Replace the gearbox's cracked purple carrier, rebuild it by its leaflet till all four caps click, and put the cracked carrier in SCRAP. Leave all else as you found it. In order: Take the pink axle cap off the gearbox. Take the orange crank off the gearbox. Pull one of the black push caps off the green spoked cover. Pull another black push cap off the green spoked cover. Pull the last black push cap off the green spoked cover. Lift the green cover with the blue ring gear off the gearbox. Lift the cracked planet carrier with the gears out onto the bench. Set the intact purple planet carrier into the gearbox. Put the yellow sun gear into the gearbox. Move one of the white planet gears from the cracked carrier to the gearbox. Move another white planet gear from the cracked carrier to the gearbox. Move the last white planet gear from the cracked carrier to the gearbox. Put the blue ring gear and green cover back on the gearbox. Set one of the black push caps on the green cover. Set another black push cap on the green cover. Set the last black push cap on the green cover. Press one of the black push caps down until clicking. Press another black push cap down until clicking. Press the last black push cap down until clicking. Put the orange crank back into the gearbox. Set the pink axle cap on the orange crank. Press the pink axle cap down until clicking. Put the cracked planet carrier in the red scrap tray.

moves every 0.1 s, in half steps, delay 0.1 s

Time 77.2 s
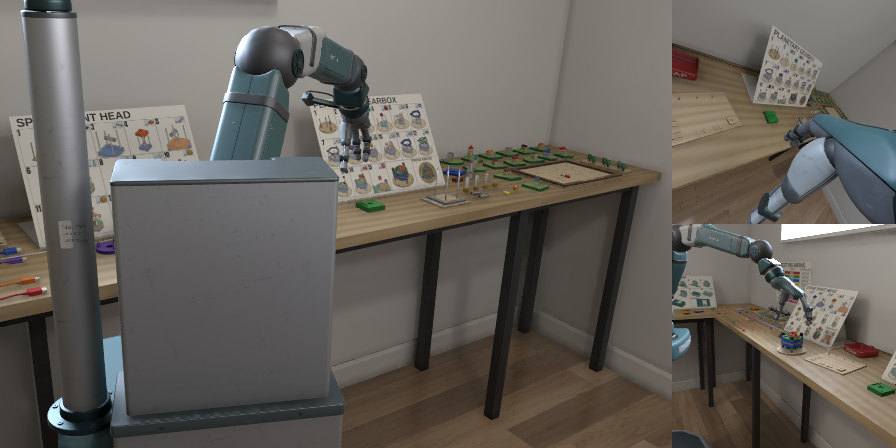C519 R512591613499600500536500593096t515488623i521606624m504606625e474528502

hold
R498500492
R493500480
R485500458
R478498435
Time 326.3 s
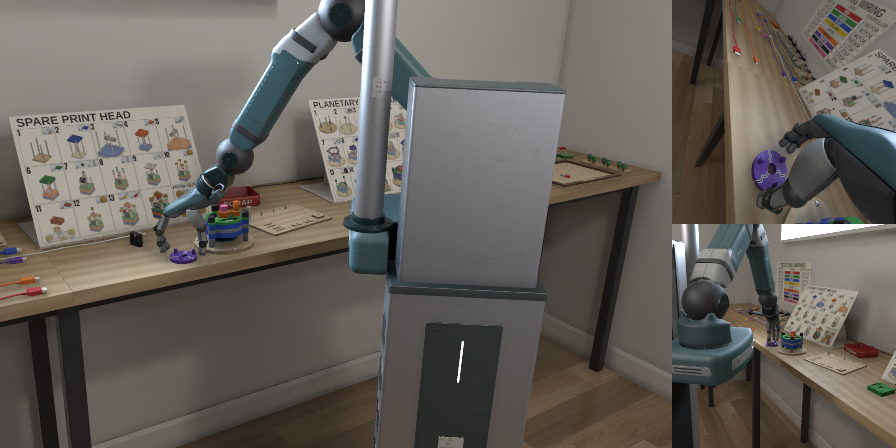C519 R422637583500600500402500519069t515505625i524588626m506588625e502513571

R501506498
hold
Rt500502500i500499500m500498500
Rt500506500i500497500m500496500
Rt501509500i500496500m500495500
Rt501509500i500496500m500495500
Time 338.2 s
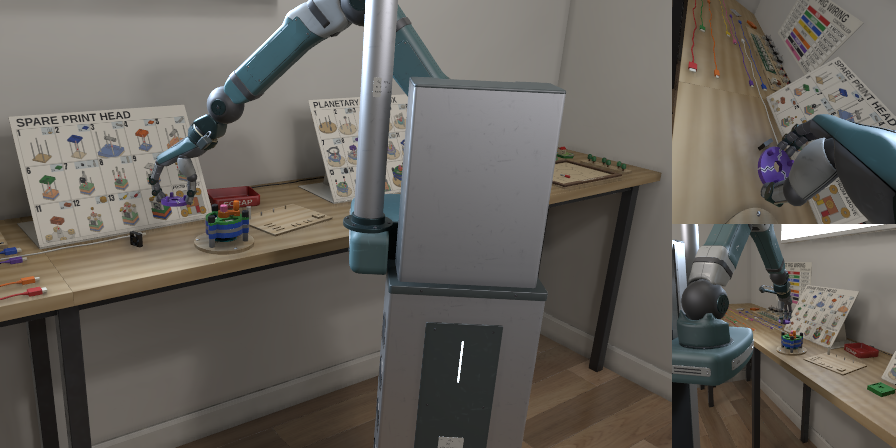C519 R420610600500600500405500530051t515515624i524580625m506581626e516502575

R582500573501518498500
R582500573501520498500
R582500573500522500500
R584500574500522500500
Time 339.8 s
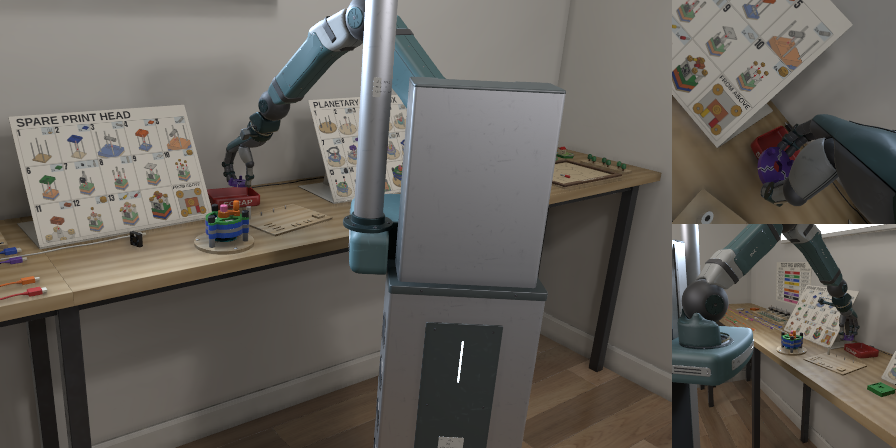C519 R439621672500600499428501570051t515515624i524580625m506581626e514519606

R472514557502504501500
R483508535
R492502517
hold
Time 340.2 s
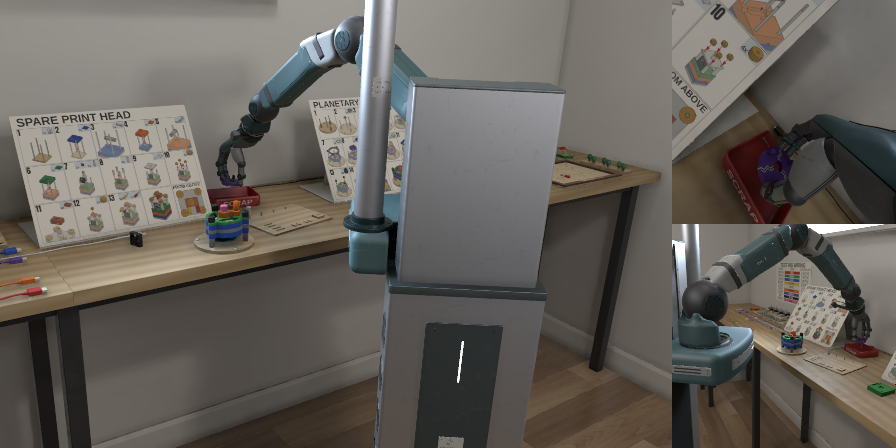C519 R434624683500600500430500571051t515515624i524580625m506581626e511527611

hold
Rt500509499i500496500m500494498
R500500500
hold
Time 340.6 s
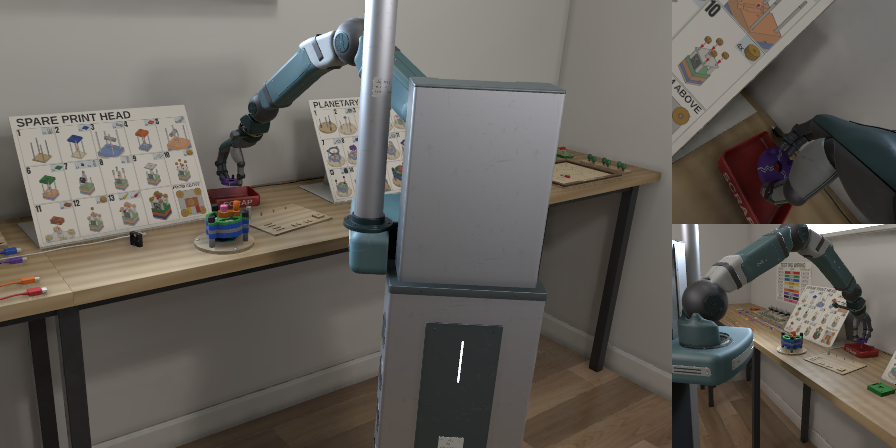C519 R434624683500600500430500571051t515515624i524580625m506581625e511527611

hold
hold
R502508501
R502520504
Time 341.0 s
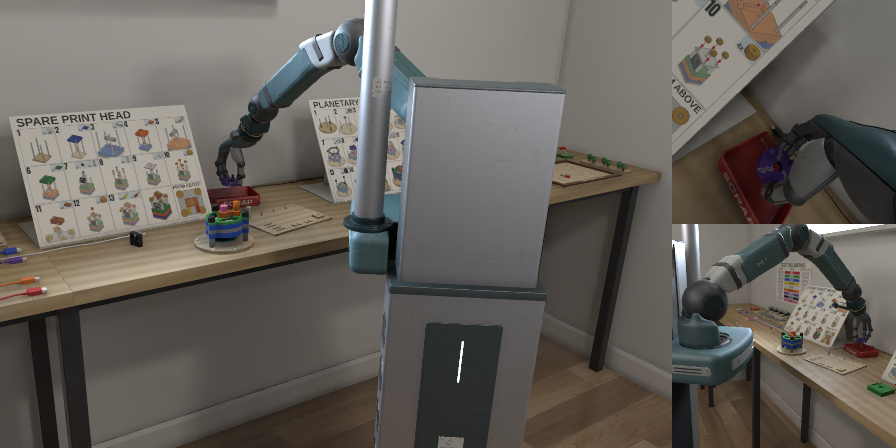C519 R434624683500600500430500571051t515514624i524580625m506581625e511527611

R501534506
R502540504
R500536503
R502526501
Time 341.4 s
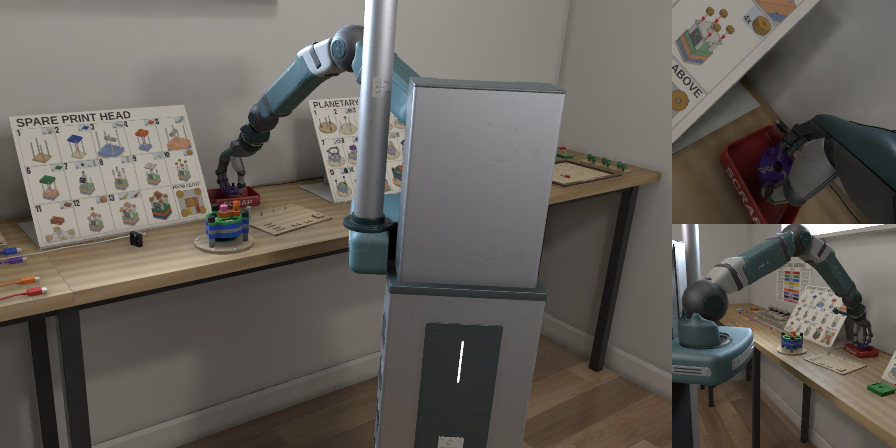C519 R434632684500600500430500571051t515514624i524580625m506581625e509531613

R500514500
hold
hold
Rt500507499i499497500m500496499
Rt500502500i500499500m500499500
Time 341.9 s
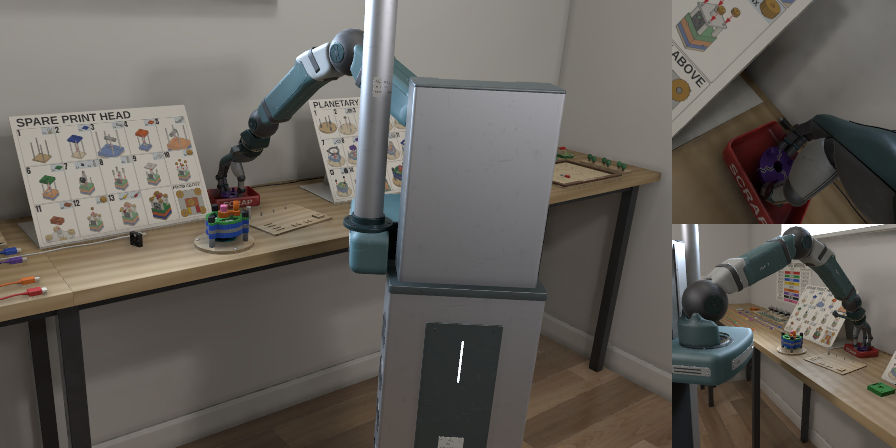C519 R434634684500600500430500571051t515514624i524580625m506581625e509532613

Rt500499500i500501500m500501500
Rt500498500i500502500m500502500
R500498500t500499500
R500488500i500501500
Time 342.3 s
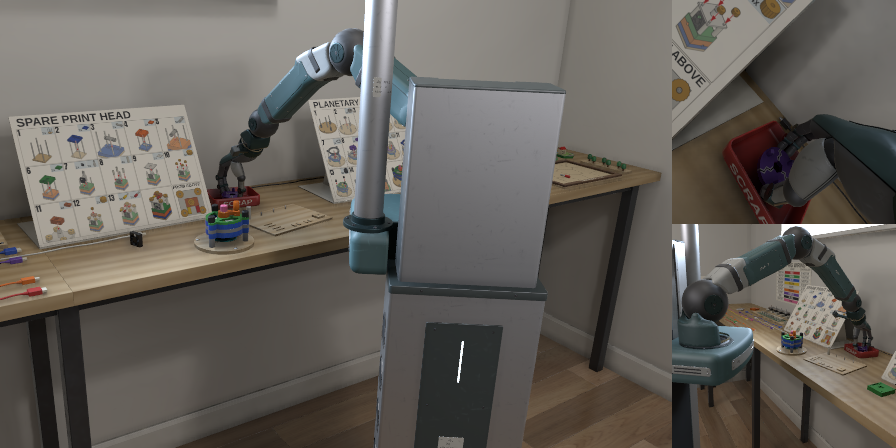C519 R434634684500600500430500571055t515512624i524581625m506582625e509532613

R501476498t500499500m500499500
R507456495
R512438489
R528432471
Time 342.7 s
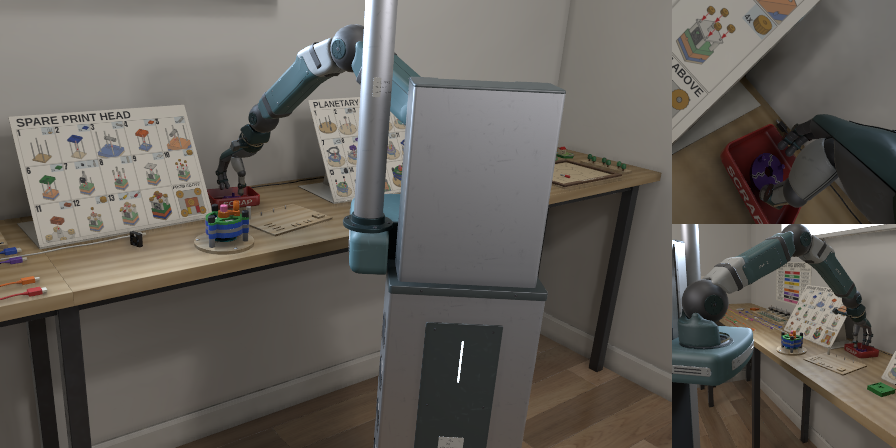C519 R435627683500600500430500571055t515512624i524582625m506582625e511527611

R543434455m500500501
R554438446
R556440442
R554444446
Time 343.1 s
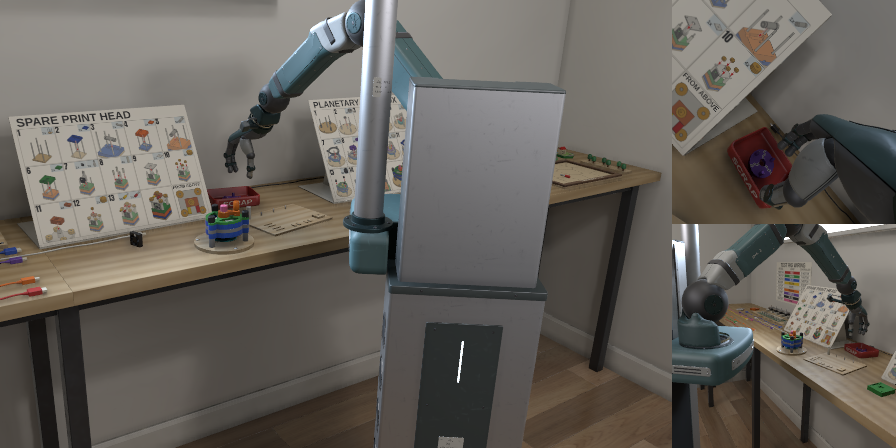C519 R444613674500600501430499571056t515512624i524582625m506582626e520511601

R549452452
R535466466
R522480479
R510490490
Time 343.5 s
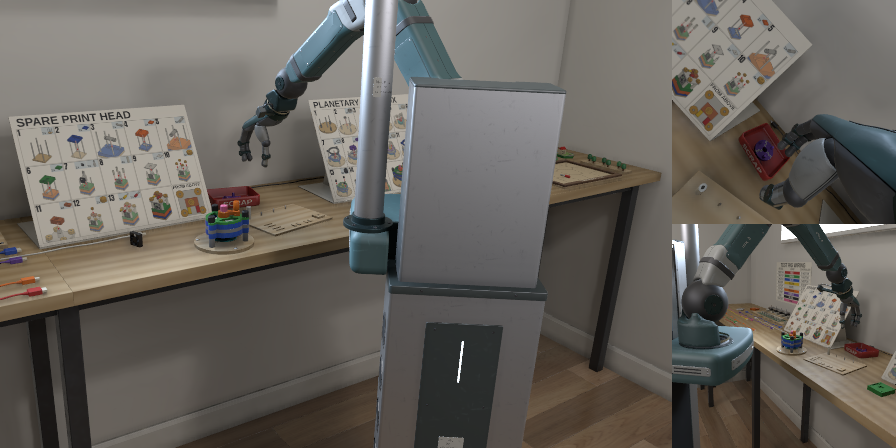C519 R453604665500600501430499571056t515512624i524582625m506582626e528503594

hold
R500500500
hold
hold
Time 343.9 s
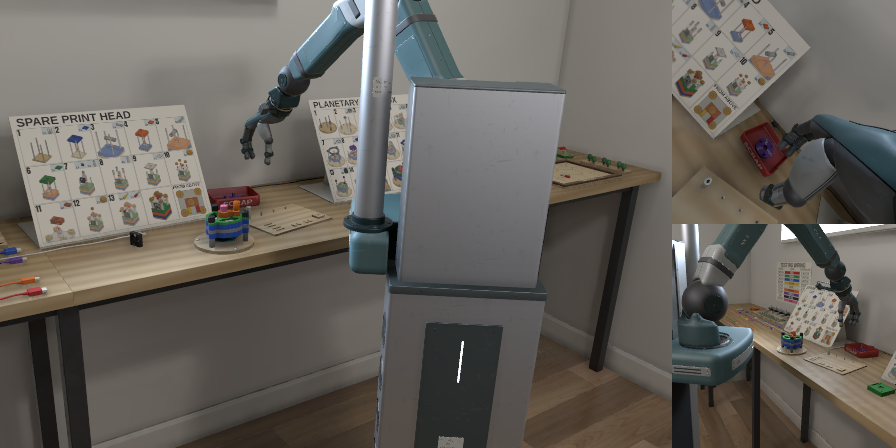C519 R454604664500600500430500571056t515512624i524582625m506582626e528503594

hold
hold
hold
hold
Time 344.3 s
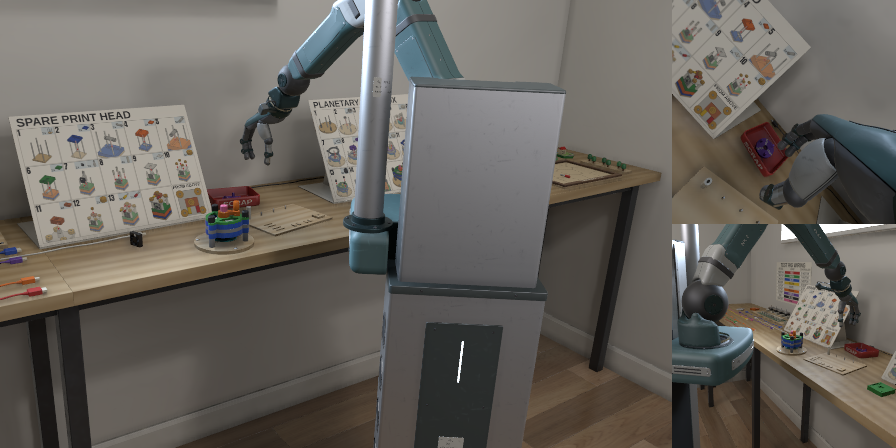C519 R454604664500600500430500571056t515512624i524582625m506582626e528503594

hold
hold
hold
hold
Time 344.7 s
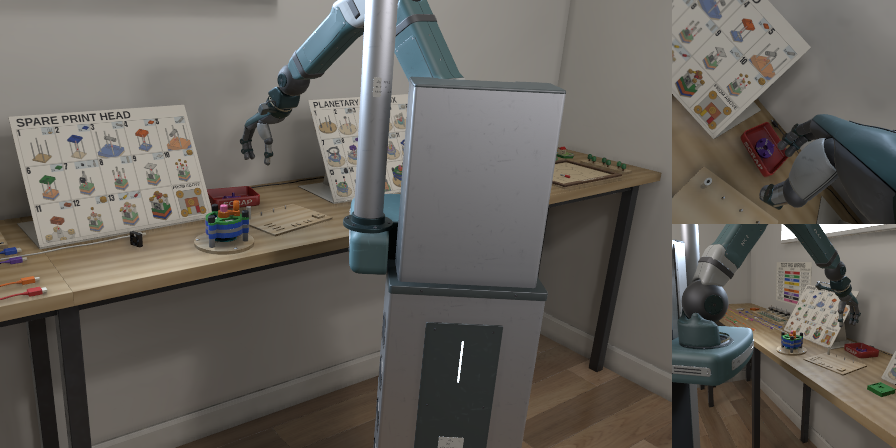C519 R454604664500600500430500571056t515512624i524582625m506582626e528503594

done
